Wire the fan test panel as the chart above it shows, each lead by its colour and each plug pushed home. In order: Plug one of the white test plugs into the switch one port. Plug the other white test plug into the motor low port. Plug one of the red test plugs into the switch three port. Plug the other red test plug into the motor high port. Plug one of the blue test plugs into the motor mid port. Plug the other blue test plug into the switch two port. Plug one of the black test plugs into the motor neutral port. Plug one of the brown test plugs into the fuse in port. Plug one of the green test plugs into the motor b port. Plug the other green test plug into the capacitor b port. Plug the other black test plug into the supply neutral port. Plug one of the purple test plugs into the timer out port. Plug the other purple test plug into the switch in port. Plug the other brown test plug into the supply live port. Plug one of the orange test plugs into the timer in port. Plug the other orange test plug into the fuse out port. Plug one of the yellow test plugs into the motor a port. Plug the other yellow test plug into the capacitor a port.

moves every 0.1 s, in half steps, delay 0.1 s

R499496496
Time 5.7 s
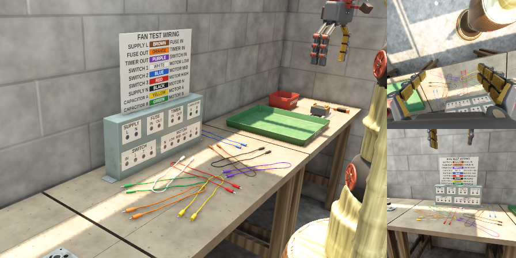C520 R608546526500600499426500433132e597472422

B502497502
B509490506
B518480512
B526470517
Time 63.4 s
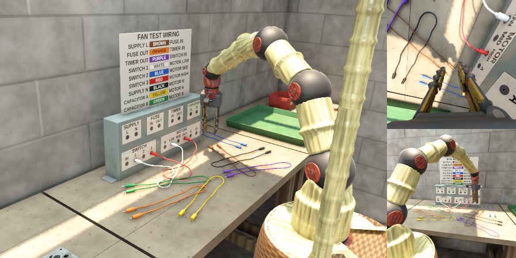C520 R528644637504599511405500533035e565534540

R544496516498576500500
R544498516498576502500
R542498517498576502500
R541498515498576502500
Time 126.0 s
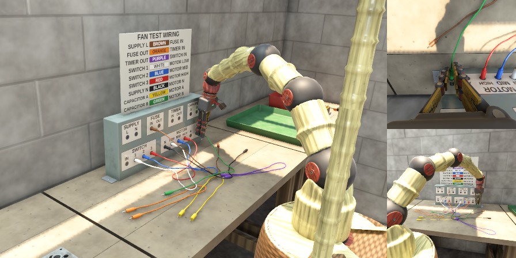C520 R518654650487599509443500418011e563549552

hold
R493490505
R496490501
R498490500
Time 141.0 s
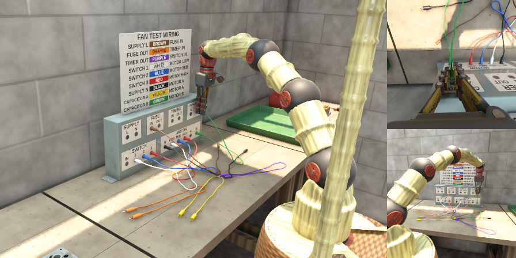C520 R517626650495600503441500419011e561545551

R492490503
R498492500
hold
R498492498
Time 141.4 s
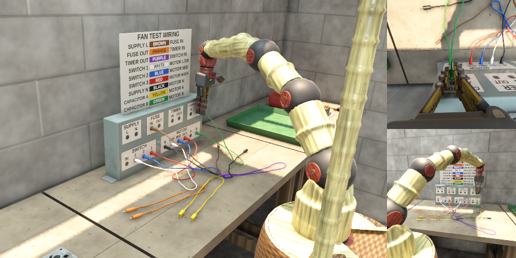C520 R517626650494600504441500419011e562545550

hold
hold
R496492499502500502523
hold
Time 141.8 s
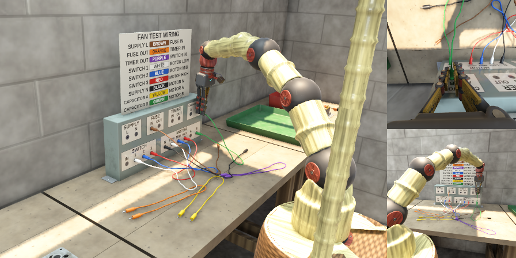C520 R517626650494600504441500419011e562544550

hold
hold
hold
hold
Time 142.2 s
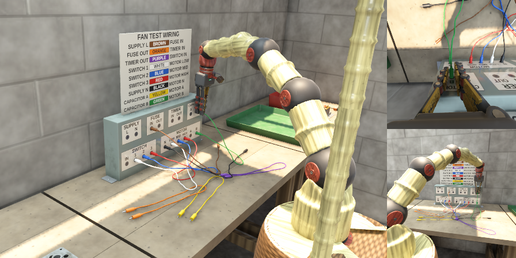C520 R516626650494600505441500419020e562544550

hold
hold
R503486495
R507468493
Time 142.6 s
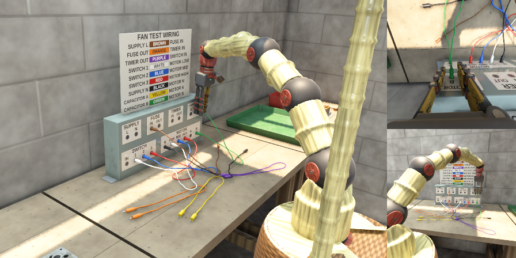C520 R516625650493600505441500419034e562543549

R516448487500506500500
R527436479500516500500
R548450473500534500500
R573482468500550500500
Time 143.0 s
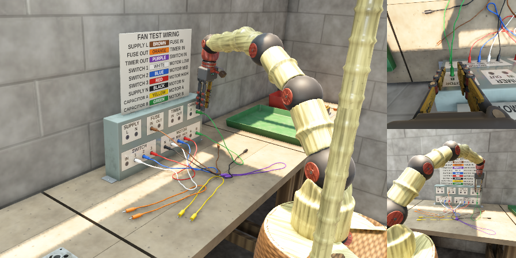C520 R519617648493600506437500422034e564539547

R592518469498562500500
R601534471498570498500
R601542473498572498500
R599544472498572498500
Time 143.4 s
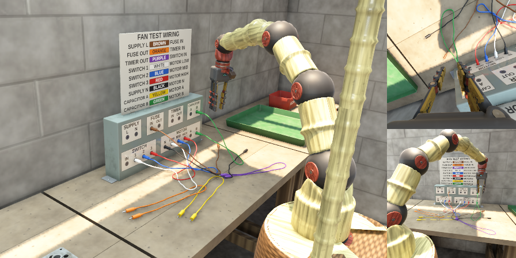C520 R536619642496600507411500454034e573529539

R599546472498572498500
R597550472498572500500
R587558476498568500500
R571566479498564498500
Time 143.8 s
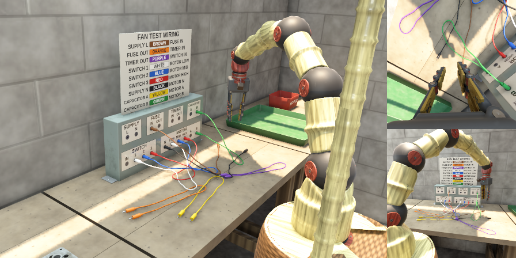C520 R557629637500600507400500504034e580525536

R550568485498558498500
R528566489500548500500
R513558494500534500500
R505546495500520500500
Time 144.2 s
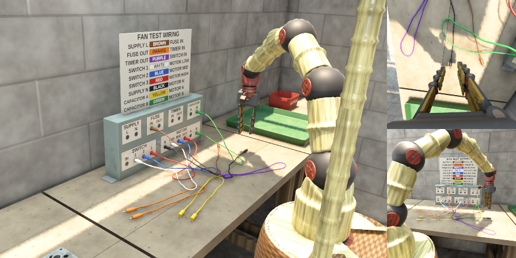C520 R568643634502600505410500544034e584528538

R502528498
R501512496
hold
R500494498
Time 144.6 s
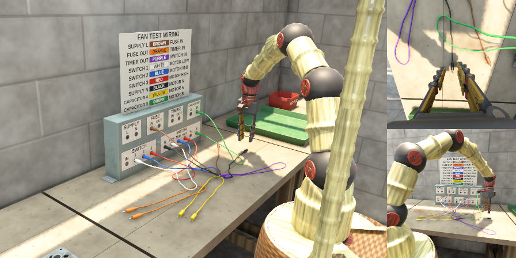C520 R568651634503600504414500552034e584531540

hold
R500506498500502500492
R500520498
R500536500500502500500
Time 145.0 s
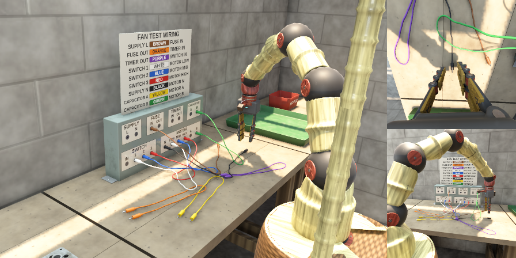C520 R568651634503600504414500552034e584531540

R498546502502504500500
R498550500
R498546500
R500534498500502500500
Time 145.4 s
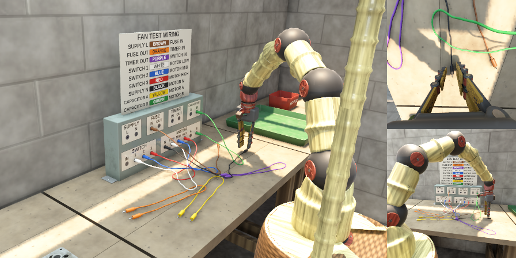C520 R568661635503600504416500554026e583536544

R502526498
R500514498
R500504498
hold
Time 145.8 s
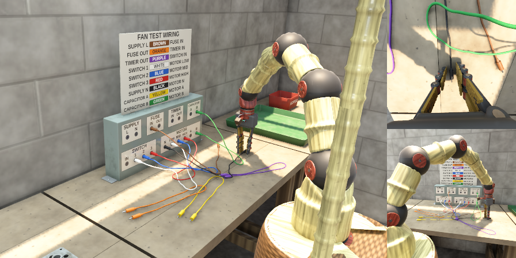C520 R568667635503600504416500555026e582539546

hold
R501502496500500500474
hold
hold
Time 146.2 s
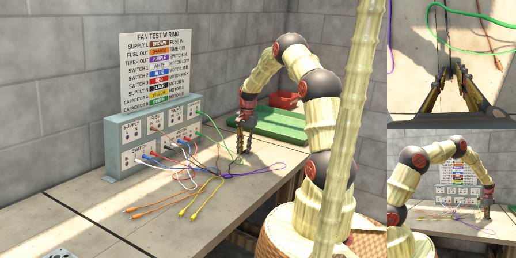C520 R568667635503600504416500555026e582539546

hold
hold
hold
hold
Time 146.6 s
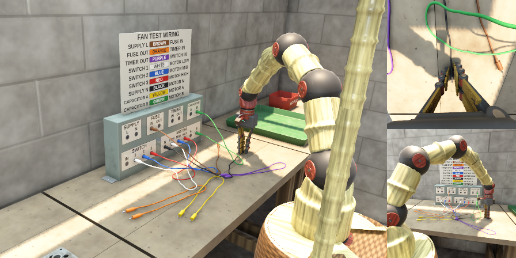C520 R568667635502600504416500555012e582539546

hold
hold
hold
R510494490
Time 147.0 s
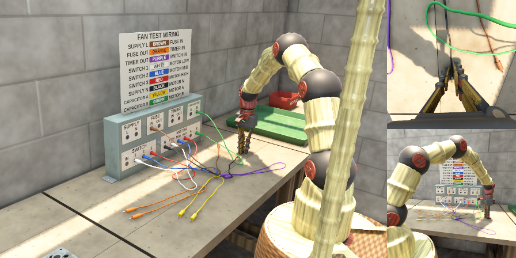C520 R568667635502600504416500555011e582539546

R525484481
R542468472
R554452464
R560442448500498500500
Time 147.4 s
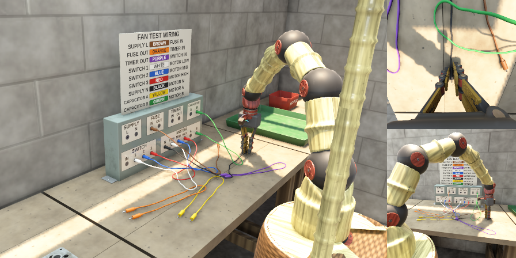C520 R572665632503600504416500555011e585535543

R561432434500496498500
R549422422500490498500
R531416411498484498500
R507414403498478498500
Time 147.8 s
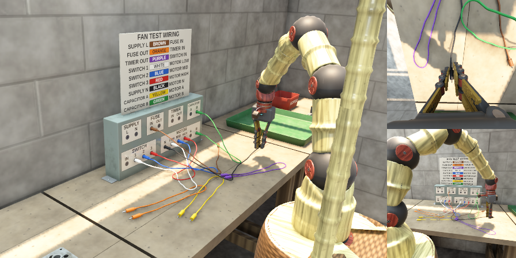C520 R584652620503600506414499552011e591523530

R486416399498474498500
R466420401498472498500
R452424403496470501500
R444426405496470501500
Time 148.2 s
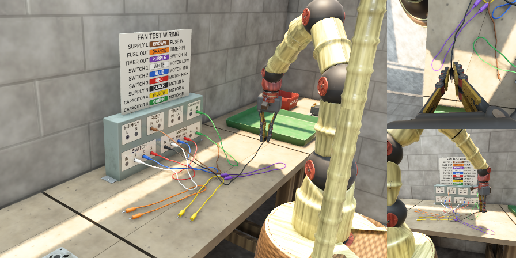C520 R582636601502600506407500536011e592510508

R440428405498470500500
R434428406498472500500
R429430409498472500500
R423436412496470501500
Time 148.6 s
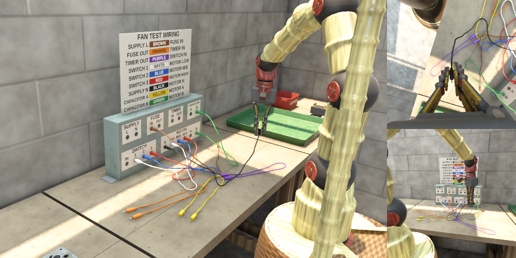C520 R570622582502600507401501517011e592503488

R417440415496470501500
R412442420498470502500
R407446424498472502500
R401450427498472502500
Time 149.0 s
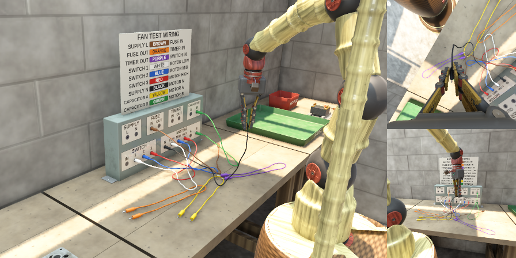C520 R554610565501600507400501496011e594500473

R398454429496470501500
R394456432496470501500
R392456434496470503500
R394456432498470502500
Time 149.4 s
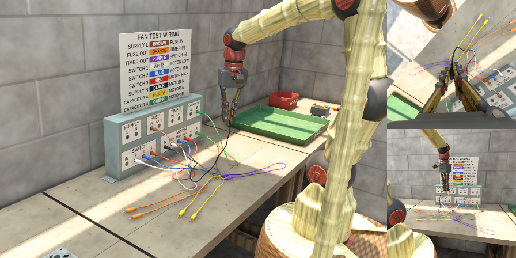C520 R534601551500600506403502476011e595499468

R394458432498470502500
R395472440498472502500
R400494451498472502500
R407526482498470502500
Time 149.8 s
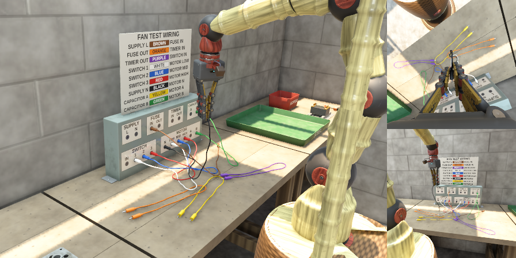C520 R513594538499600506410502457011e592499470

R415552524498470502500
R421570557498470502500
R421576569498472502500
R419572570500472502500
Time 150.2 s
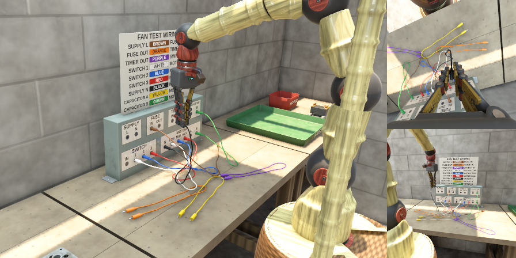C520 R495603541498600504420501439011e578501480

R419570568502470502500
R418564566503472504500
R422558563501476504500
R429544558500482502500
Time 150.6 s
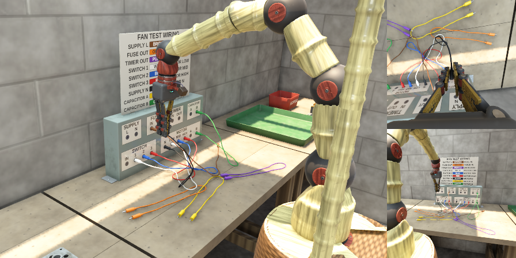C520 R478618554497600503434501425011e559510494

R438532550502488502500
R448518540502492502500
R462508527
R477502516
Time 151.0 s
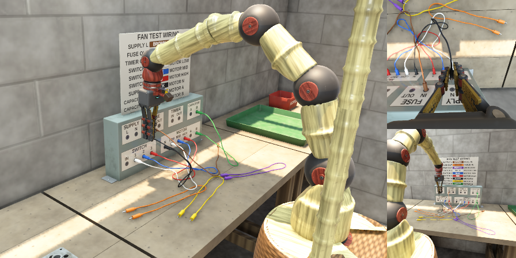C520 R465625565497600503442501419011e547519503

hold
hold
hold
hold
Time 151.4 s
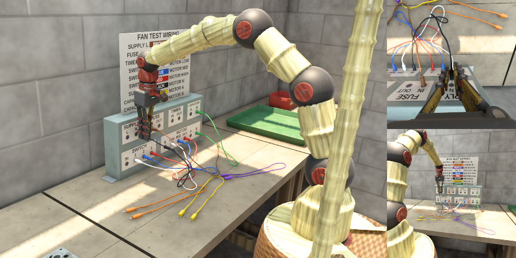C520 R462626567496600503442501419011e544521505

R502498502
R503498504
R505496505
R505496503
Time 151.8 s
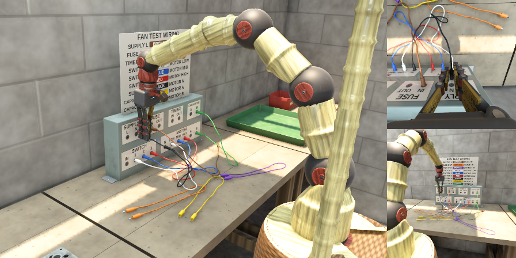C520 R462626567496600503442501419011e544521505

hold
hold
R496498503
R493500505
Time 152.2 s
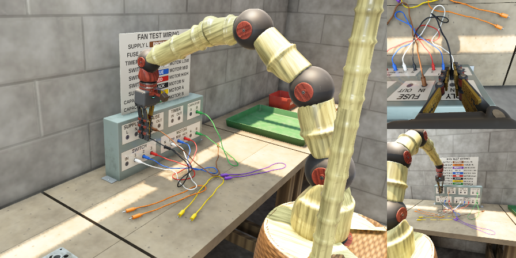C520 R462626568496600503442501419011e544521506

R491500508
R493498505
R495496505
R497496505500500502500
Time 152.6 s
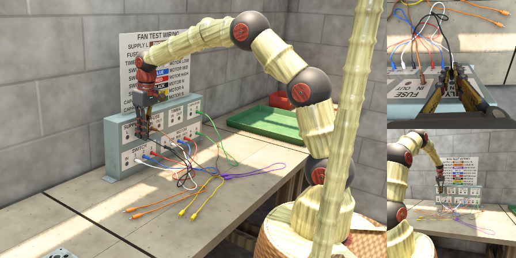C520 R460627569496600503442501419011e543522507

R497496505501500504500
R497496505503500504500
R497494505503500506500
R497492507503500506500
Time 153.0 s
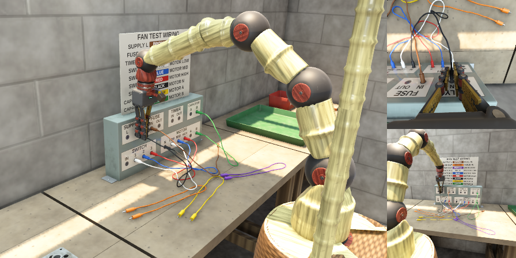C520 R459627569495600504442500419011e542523507

R495492507
R492490510
R488490512
R486490513
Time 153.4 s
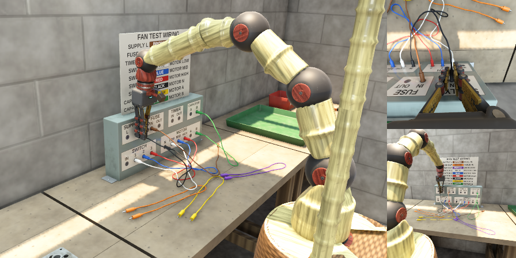C520 R458627570494600504442500419011e542523507

R486490513
R488488512
hold
R490490512505500505500
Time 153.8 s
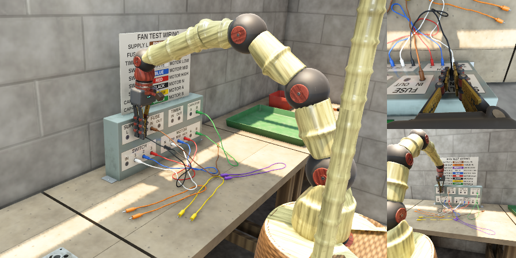C520 R457626571495600503442500419011e541524509

R493492507
R499494504
hold
hold
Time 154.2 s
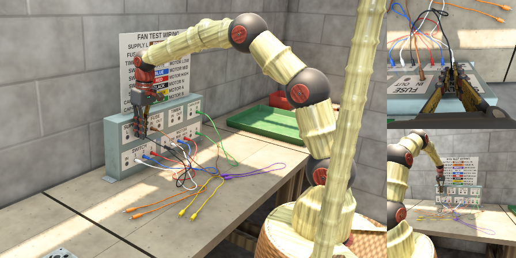C520 R457626571495600504442500419011e541524508

R499494504503500504523
hold
hold
hold
hold
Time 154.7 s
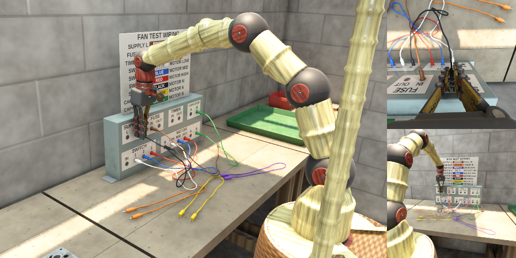C520 R457626571494600505442500418013e541523508

hold
hold
hold
R504492499
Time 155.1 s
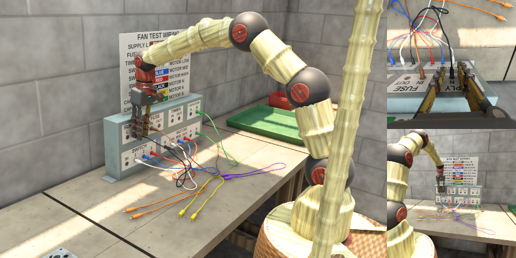C520 R457626571493600505442500419034e542523507

R506476497
R513456494500498500500
R532442486500492500500
R556446482500486500500
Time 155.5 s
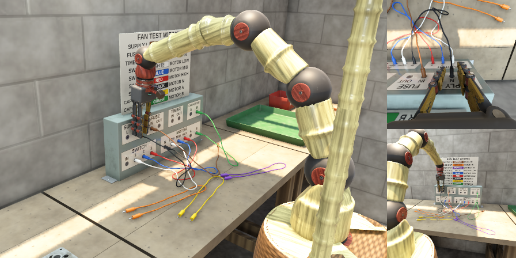C520 R458622571493600505442500418034e544521506

R587476486500476500500
R613508496498466498500
R629530503498462498500
R631534507500460498500
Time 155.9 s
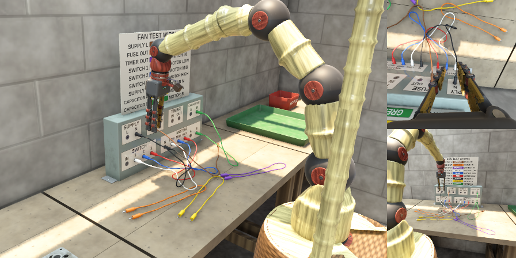C520 R474617568492600504456500410034e556513501

R633538504499460496500
R633538504499460496500
R631538505499460496500
R631536505502460498500
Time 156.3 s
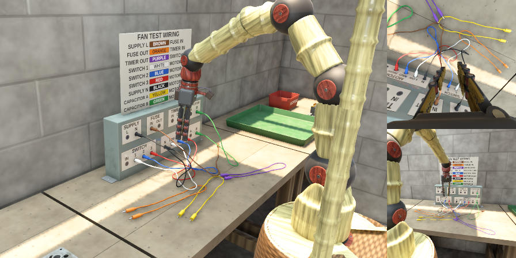C520 R500625569492600501483500401034e569509498

R631538505501460496500
R631538505501460496500
R623542504501460496500
R613546504501464496500
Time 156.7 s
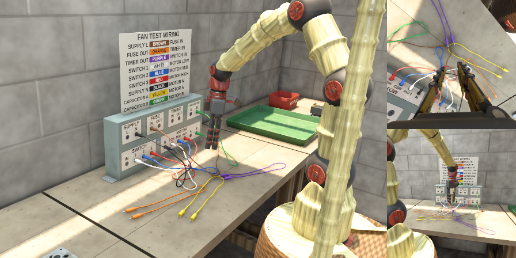C520 R523632569493600500508500400034e579507495

R586554503501470496500
R559558501502476498500
R531554501500484498500
R512544500500492498500
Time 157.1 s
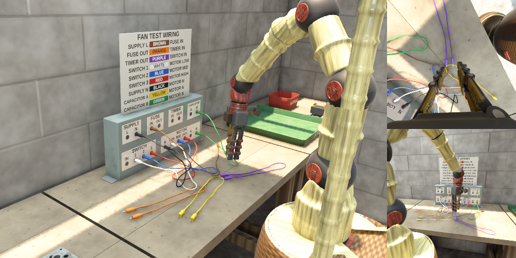C520 R545645570494600498534501406034e583509498

R502524500
hold
hold
hold
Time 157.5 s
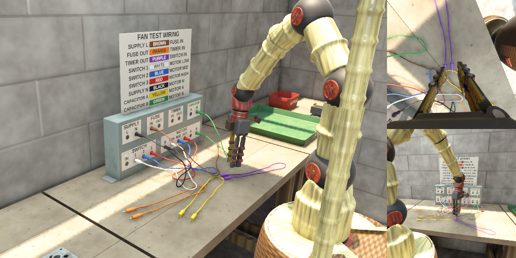C520 R547651571495600498537500407034e582511501

hold
hold
R499496496
hold
R499496496
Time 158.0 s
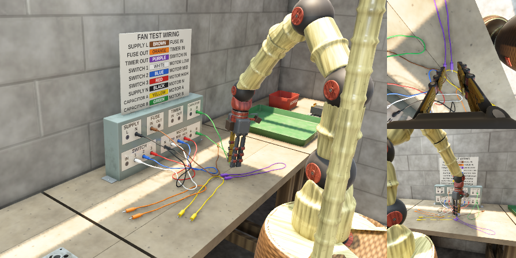C520 R546651570495600498537500407034e582511501

hold
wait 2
R502512498502500498483
R504528499503500495500
R506542499503500493500
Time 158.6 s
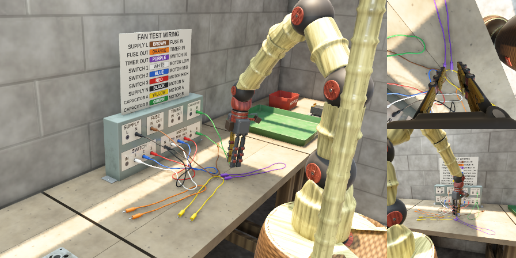C520 R546651570495600498537500407034e581511501

R506546501503500495500
R506544501501500496500
R506538499502500498500
R504528499
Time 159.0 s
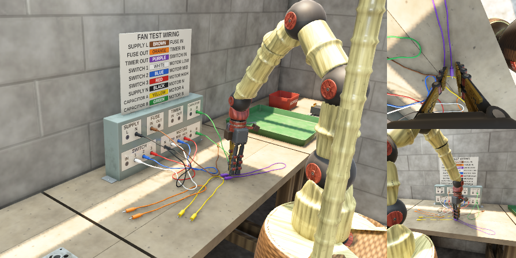C520 R547661571499600499537500407018e578515507

R504518497
R495510497
R489506494
R491502494
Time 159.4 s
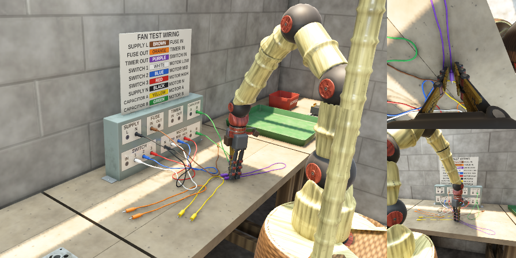C520 R548666571499600500537500407017e577517509

hold
hold
hold
R500498498
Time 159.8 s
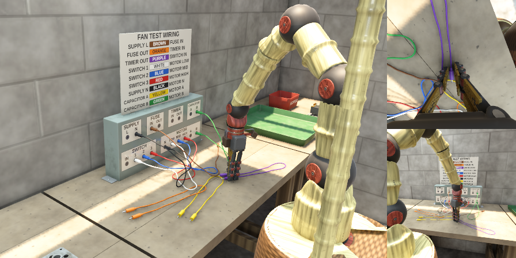C520 R546667570500600500537500407017e576517509

R500498498500500500483
hold
hold
hold
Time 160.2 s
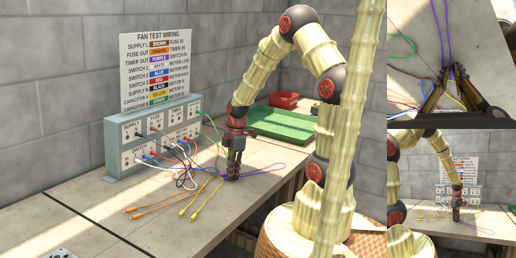C520 R546667570500600500537500407017e576517510

hold
hold
hold
hold
